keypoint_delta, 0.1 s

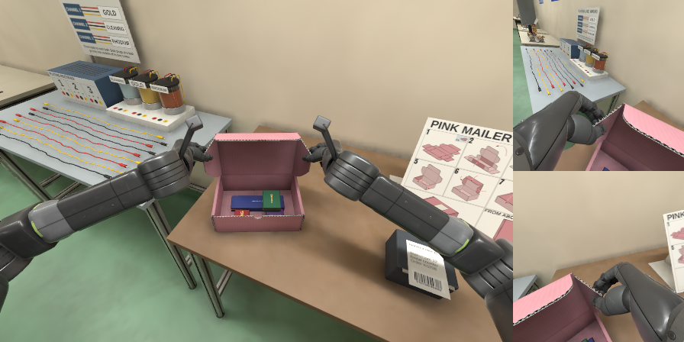R 142 381 468, -48 66 58, 73 -6 68, 0, tips 16 40 124, 24 55 126, 6 52 125, -10 43 56, -22 42 51. L -136 380 469, 48 66 57, 73 6 -68, 0, tips 16 -40 124, 25 -55 126, 7 -52 125, -10 -43 56, -22 -42 51. Base. Head 0 42. Camera 574, 0 68 73, 100 0 0

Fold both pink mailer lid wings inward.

R475503492510500510513500507t502513495i498491497m499493496r500500500l500500500 L526502492493500507483500510t502486495i497511496m499506497r500499500l500500500 B500500500
